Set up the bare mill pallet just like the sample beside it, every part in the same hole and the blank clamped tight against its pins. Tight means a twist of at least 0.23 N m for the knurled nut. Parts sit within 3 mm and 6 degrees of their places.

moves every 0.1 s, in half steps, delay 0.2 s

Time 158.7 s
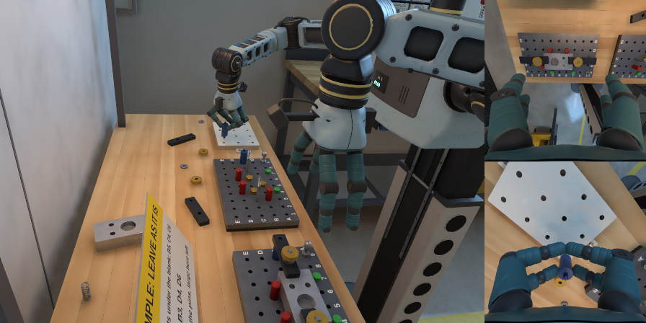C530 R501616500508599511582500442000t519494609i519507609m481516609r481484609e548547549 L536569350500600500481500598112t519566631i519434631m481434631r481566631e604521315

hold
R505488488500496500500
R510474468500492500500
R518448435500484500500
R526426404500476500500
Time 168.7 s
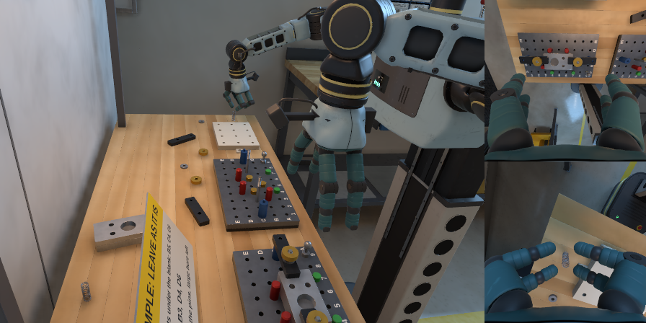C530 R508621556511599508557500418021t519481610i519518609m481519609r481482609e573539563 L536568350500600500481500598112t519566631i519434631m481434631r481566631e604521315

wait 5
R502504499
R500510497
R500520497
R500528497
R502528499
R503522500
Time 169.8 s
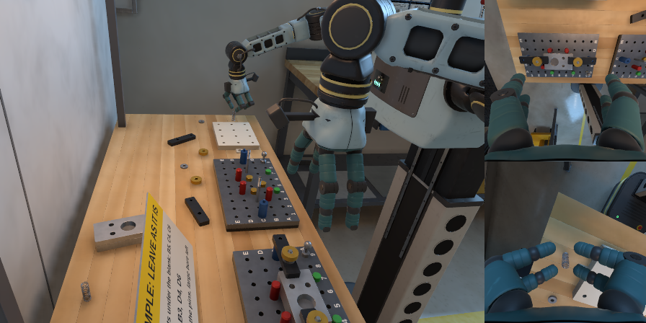C530 R508623556512599508557500418021t519481610i519518609m481519609r481482609e572540563 L536568350500600500481500598112t519566631i519434631m481434631r481566631e604521315

R503514500
hold
hold
Rt500506500i500495500m500495500r500505500
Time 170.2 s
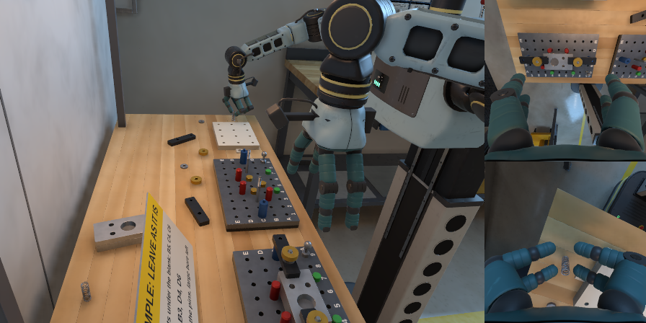C530 R508627556512599508557500418021t519481610i519518609m481519609r481482609e571541563 L536568350500600500481500598112t519566631i519434631m481434631r481566631e604521315

hold
Rt500506500i500495500m500495500r500505500
Rt500506500i500495500m500495500r500505500
Rt500506500i500495500m500495500r500505500
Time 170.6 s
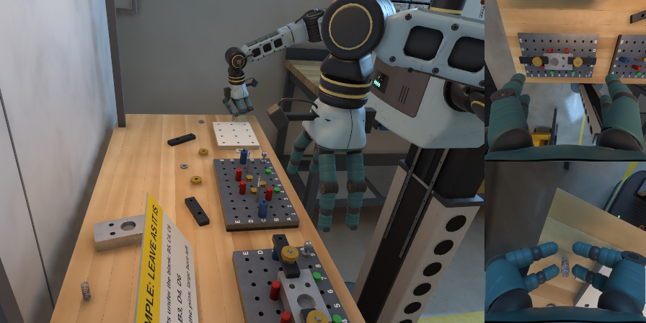C530 R508627556511599508557500418012t519486610i519515609m481515609r481486609e571541563 L536568350500600500481500598112t519566631i519434631m481434631r481566631e604521315

Rt500506500i500495500m500500499r500500499
Rt500506499i500495500r500500499
Ri500495500
R502498499t500501499i500499499m500498499r500502499
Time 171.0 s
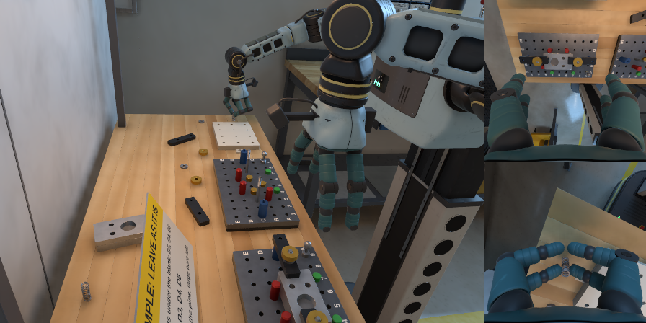C530 R508627556511599508557500418002t519492610i519510609m481513610r481488610e571541563 L536568350500600500481500598112t519566631i519434631m481434631r481566631e604521315

R502494499i500499498m500496498r500504498
R502490499i500499498
R503478500t500502498i500498498r500504498
R503466500t500502499m500496499
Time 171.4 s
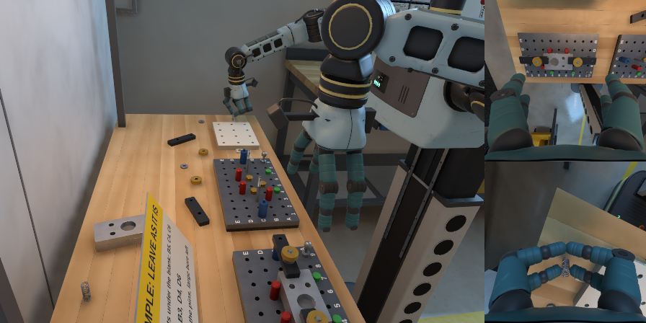C530 R508627556511599508557500418000t519494609i519508609m481513609r481488609e571541563 L536568350500600500481500598112t519566631i519434631m481434631r481566631e604521315

R503460500i500498499
R503460500
R502472499
hold
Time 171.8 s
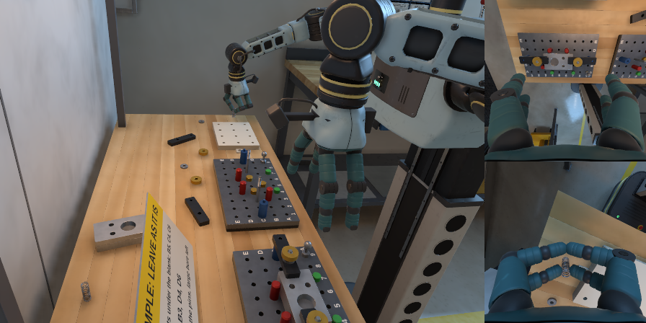C530 R508623556511599508557500418000t519495609i519508608m481513609r481488609e572540563 L536568350500600500481500598112t519566631i519434631m481434631r481566631e604521315

R502492499
hold
hold
R503498500
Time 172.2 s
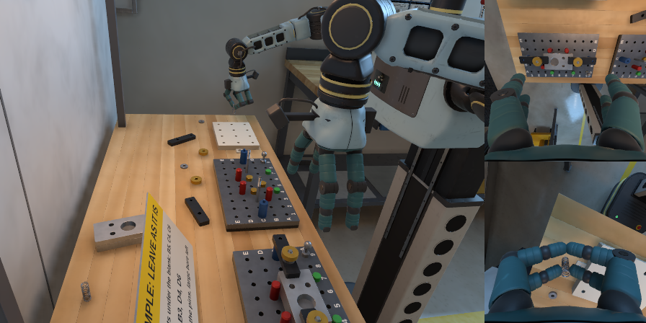C530 R508619556511599508557500418000t519495609i519508609m481513610r481488609e573539563 L536568350500600500481500598112t519566631i519434631m481434631r481566631e604521315

R503496497
R504488486
R505474466
R511448433
R513424399
R519408368
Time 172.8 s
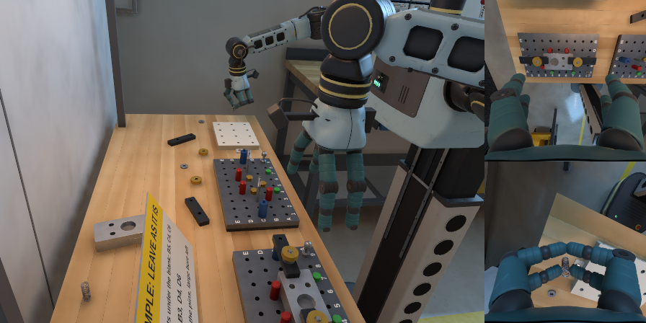C530 R509617553511599508557500418000t519495609i519508609m481513610r481488609e574538564 L536568350500600500481500598112t519566631i519434631m481434631r481566631e604521315

R522408347
R524428334
R524450329t500500499
R526474328
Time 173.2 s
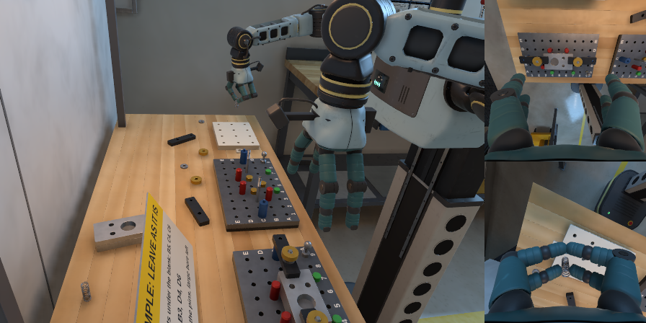C530 R511604533511599508557501418000t519495609i519508609m481513610r481488609e572538563 L536568350500600500481500598112t519566631i519434631m481434631r481566631e604521315

R526486328
R526496328i500499499e398530443
R526498328e393534428
R526498328t500502499i500498499e389530411
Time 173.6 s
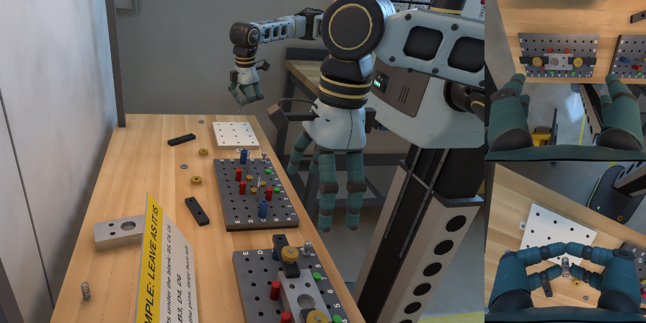C530 R514600510511599509557501418000t519494609i519508609m481513610r481488609e562542559 L536569350500600500481500598112t519566631i519434631m481434631r481566631e604521315

R526498328
R526500328
R525500333
R524498353
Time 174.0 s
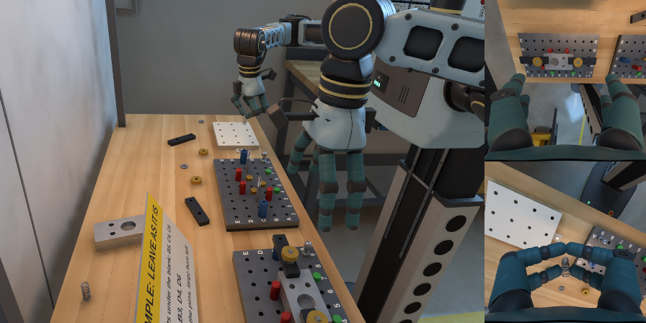C530 R517600480511599509557501418000t519495608i519508608m481513610r481488609e542548543 L536569350500600500481500598112t519566631i519434631m481434631r481566631e604520315

R520498382t500501500i500499499
R514500422
R509504455
R506512479t500501499
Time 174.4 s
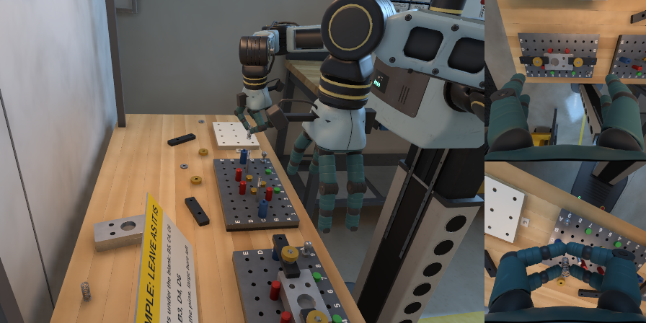C530 R520599460512599509557501418000t519495609i519508609m481513610r481488609e533551529 L536569350500600500481500598112t519566631i519434631m481434631r481566631e604520315

R503516492
R502514499
hold
R501504502
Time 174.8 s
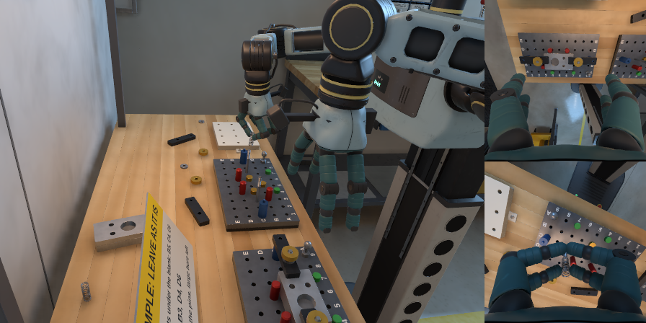C530 R521601454511599508557500418000t519495609i519508609m481513610r481488609e531552524 L536569350500600500481500598112t519566631i519434631m481434631r481566631e604521315

hold
hold
hold
hold
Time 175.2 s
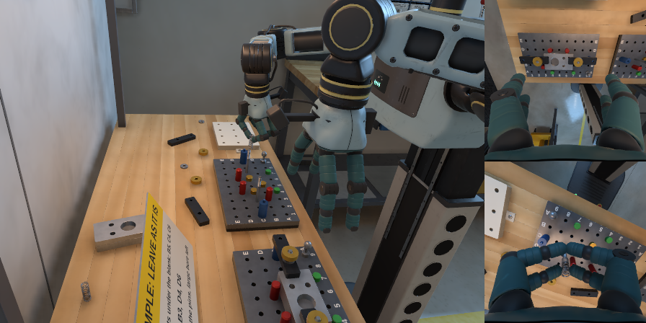C530 R521602454511599508557500418000t519495609i519508609m481513610r481488609e531552524 L536569350500600500481500598112t519566631i519434631m481434631r481566631e604521315

hold
R503498503i500498499
hold
R501500504
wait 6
R503500500
R502504499
R500506497
R499508498
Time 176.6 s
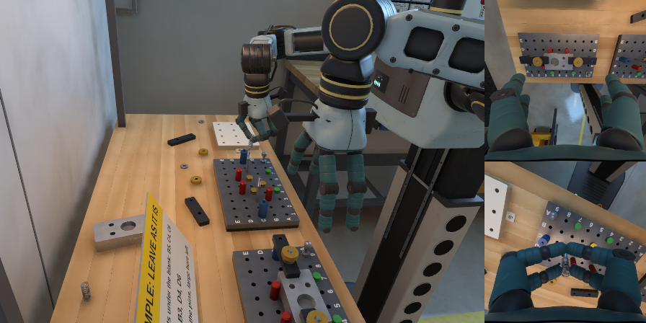C530 R521602454511599508557500418000t519495609i519508609m481513610r481488609e531553525 L536569350500600500481500598112t519566631i519434631m481434631r481566631e604521315

R499506498
R499506498
R500506500
R501506502
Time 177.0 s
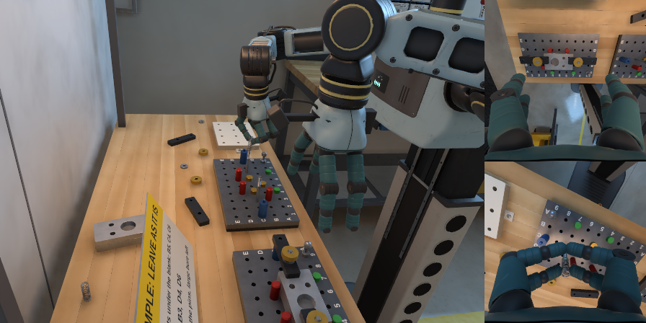C530 R520604454511599508557500418000t519495609i519508609m481513610r481488609e531553524 L536569350500600500481500598112t519566631i519434631m481434631r481566631e604521315

hold
hold
hold
hold
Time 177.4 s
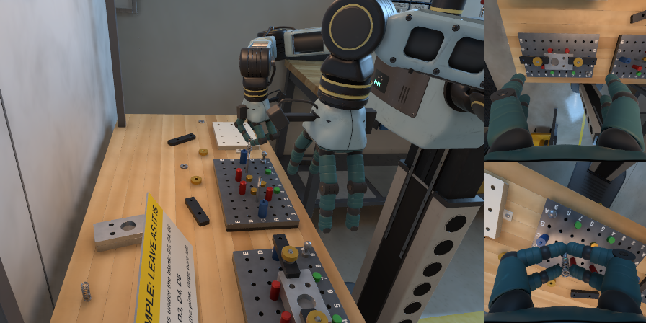C530 R520604454511599508557500418000t519495609i519508609m481513610r481488609e531553524 L536569350500600500481500598112t519566631i519434631m481434631r481566631e604521315

R501502502
R501504502i500499499
hold
hold
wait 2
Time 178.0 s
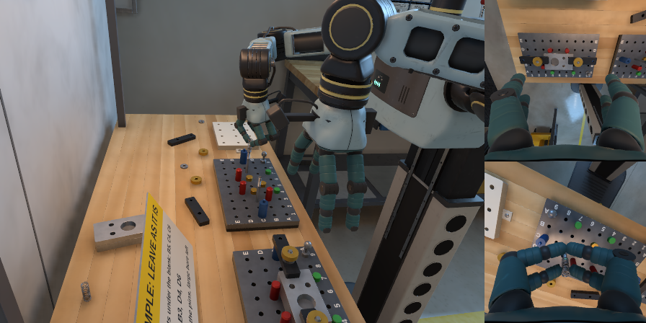C530 R520605454511599508557500418000t519495609i519508608m481513610r481488609e531554524 L536569350500600500481500598112t519566631i519434631m481434631r481566631e604521315

R503504503
R503512503i500498499
R503526503
R501538502
R501552502
R503560500
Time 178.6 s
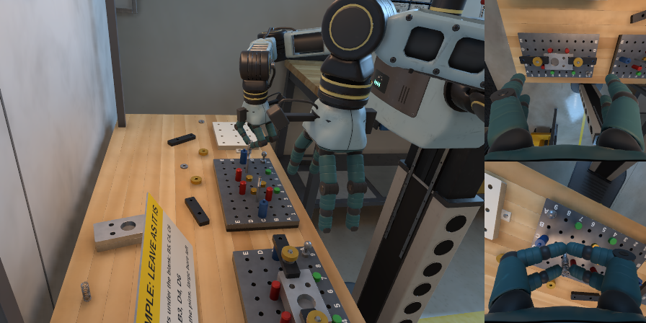C530 R520607454512599508557500418000t519495609i519508608m481513610r481488609e531555524 L536569350500600500481500598112t519566631i519434631m481434631r481566631e604521315

R503562500
R503556500
R503544503m500497498
R501528502
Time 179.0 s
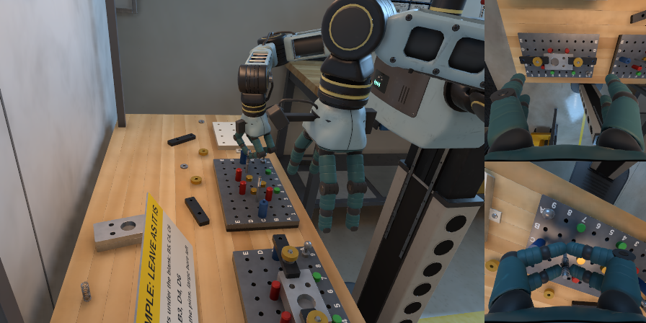C530 R520616454512599508557500418000t519495609i519508608m481512610r481488609e532558523 L536569350500600500481500598112t519566631i519434631m481434631r481566631e604521315

R501516502t500498500i500501500m500499499r500501499
R501508502t500492500i500505500m500502499r500498499
Rt500489500i500509500m500504499r500495499
Ri500508501m500504500
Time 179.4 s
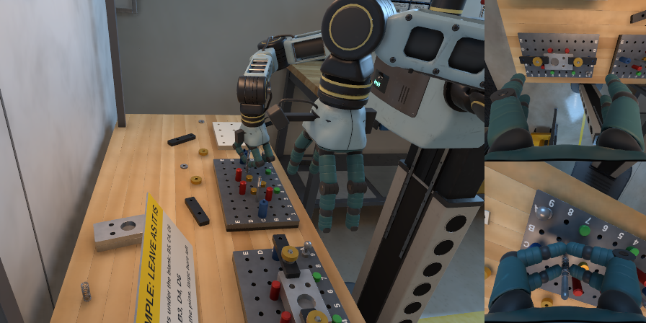C530 R520621454512599508557500418000t519494609i519508608m481513610r481488610e533560523 L536569350500600500481500598112t519566631i519434631m481434631r481566631e604521315

hold
hold
Ri500501500m500501500
hold
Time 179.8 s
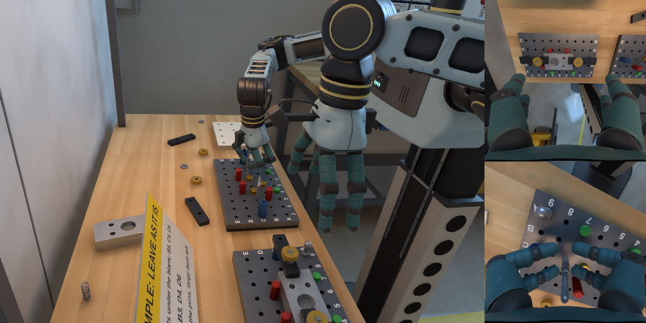C530 R520622454511599508557500418017t519483609i519517609m481517609r481483609e533560523 L536569350500600500481500598112t519566631i519434631m481434631r481566631e604521315

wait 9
R503488500 Lt500494500i500506500m500506500r500494500
R503474500 Lt500488500i500512500m500512500r500488500
R501448502 Lt500488500i500512500m500512500r500488500
R501424504 Lt500489500i500511500m500511500r500489500
R499402514500496500500e492456515 Lt500489500i500511500m500511500r500489500
